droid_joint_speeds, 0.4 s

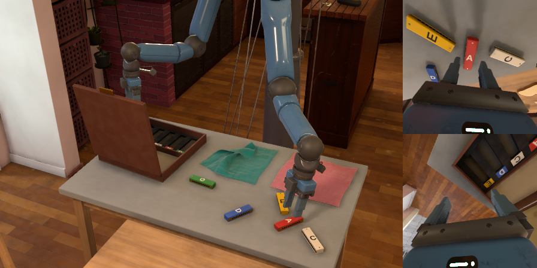R joints -13 17 90 -1 -104 13, 534 -111 926, 5 0 -100, 0 100 0, 94. L joints 74 19 71 11 -86 -72, 258 672 845, 21 1 -98, -4 100 0, 44. Torso joints 766. Base. Camera 1012 1687 1875, -34 -78 -52, -91 41 -2

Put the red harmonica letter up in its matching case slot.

[0.00, 0.00, 0.01, 0.00, 0.00, 0.00, 0.00, 0.01, 0.00, 0.00, 0.00, 0.00, -0.01, 0.53, 0.000, 0.000, 0.000, 0.000]
